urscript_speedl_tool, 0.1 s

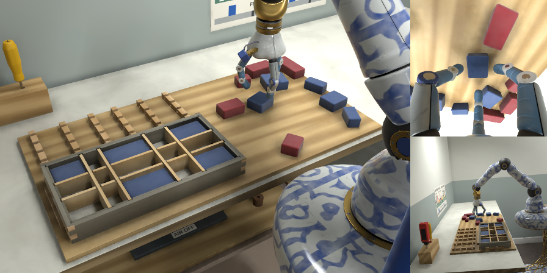R 147 556 949, 0 100 0, -31 0 95, 64, tips 0 -40 147, 34 20 147, -35 20 146. Base. Camera 1427, 0 60 80, 100 0 0

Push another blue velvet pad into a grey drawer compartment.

speedl(in_tool([-0.009, -0.006, 0.037, 0.00, 0.00, 0.00]), a=5)
rq_move(140)
set_thumb([0.000, 0.000, 0.000])
set_index([0.000, 0.000, 0.000])
set_middle([0.000, 0.000, 0.000])
set_base([0.000, 0.000, 0.00])
